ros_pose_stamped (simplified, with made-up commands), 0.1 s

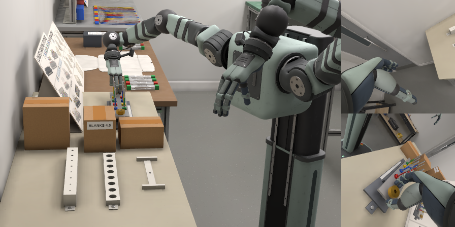R 269 -612 67, 0 0 -100, 32 95 0, 42, tips 12 12 104, 20 67 105, 5 66 105, -9 34 55. L 469 379 332, 0 0 -100, -97 -23 0, 81, tips 13 10 103, 18 -89 104, 3 -89 105, -11 -90 102. Base. Camera 1200 1310 718, -49 -80 -33, -86 51 4
right_pose: {position: {x: 0.2685, y: -0.6116, z: 0.0668}, orientation: {x: 0.161, y: 0.987, z: 0.000, w: 0.002}}
right_gripper: {position: 0.0421}
right_thumb: {thumb_x: 0.0125, thumb_y: 0.0117, thumb_z: 0.1043}
right_index: {index_x: 0.0202, index_y: 0.0666, index_z: 0.1053}
right_middle: {middle_x: 0.0051, middle_y: 0.0663, middle_z: 0.1051}
right_ring: {ring_x: -0.0086, ring_y: 0.0337, ring_z: 0.0553}
left_pose: {position: {x: 0.4692, y: 0.3787, z: 0.3317}, orientation: {x: 0.784, y: -0.621, z: -0.001, w: 0.002}}
left_gripper: {position: 0.0806}
left_thumb: {thumb_x: 0.0126, thumb_y: 0.0103, thumb_z: 0.1033}
left_index: {index_x: 0.0177, index_y: -0.0890, index_z: 0.1043}
left_middle: {middle_x: 0.0034, middle_y: -0.0895, middle_z: 0.1053}
left_ring: {ring_x: -0.0106, ring_y: -0.0901, ring_z: 0.1021}
base: {forward: 0.0000, left: 0.0000, turn_left: 0.000}

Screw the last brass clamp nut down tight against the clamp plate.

right_pose: {position: {x: 0.2673, y: -0.6107, z: 0.0687}, orientation: {x: -0.064, y: 0.998, z: 0.003, w: -0.003}}
right_gripper: {position: 0.0419}
right_thumb: {thumb_x: 0.0124, thumb_y: 0.0120, thumb_z: 0.1042}
right_index: {index_x: 0.0202, index_y: 0.0672, index_z: 0.1053}
right_middle: {middle_x: 0.0051, middle_y: 0.0660, middle_z: 0.1050}
right_ring: {ring_x: -0.0086, ring_y: 0.0336, ring_z: 0.0554}
left_pose: {position: {x: 0.4699, y: 0.3800, z: 0.3307}, orientation: {x: 0.784, y: -0.621, z: -0.001, w: 0.002}}
